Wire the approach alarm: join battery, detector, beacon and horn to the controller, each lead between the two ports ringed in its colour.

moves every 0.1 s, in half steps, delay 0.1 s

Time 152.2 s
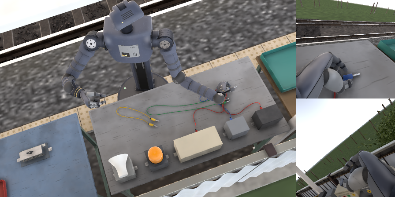C566 R407867409599512506508480402013t515527625i515566625m506544574r490540566l478539560e331928478 L607983472566573518526500403013t515473624i515433625m506457574r490460566l479461559e515953484

L499510502
hold
L499506502499500502500t500495499i501504499r500500499
Lt500489497i501510497m500500498r500500497l500500498
Lt500483495i502516495m500500497
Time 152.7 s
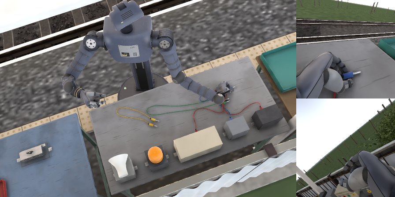C566 R407867409599512506508480402013t515527625i515566625m506544574r490540566l478539560e331928478 L606985472566573518526500403012t516473624i515433625m506457574r490460566l479461559e515953484

Lt500486496m500500497r500500497l501500497
Lt498508502i499493502m500500502r500500502l500500502
Lt498510502i499491503m500500502r500500502
Lt498512502i499490503m500500502l500500502
Lt497509502i499492502m500499501r500500501l500500501
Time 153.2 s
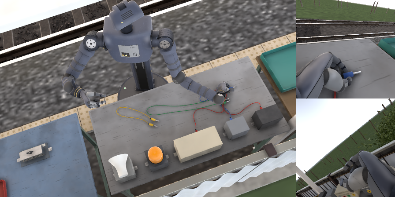C566 R407867409599512506508480402013t515527625i515566625m506544574r490540566l478539560e331928478 L606985472566573517526500403007t516469624i516437624m507457573r490460565l479461559e515953484

Lt498506501
Lt498504501
L501506503t498501500i499499500
Lt499493500i500506500
L501508503i500507499
L501510503t499492499i500508499
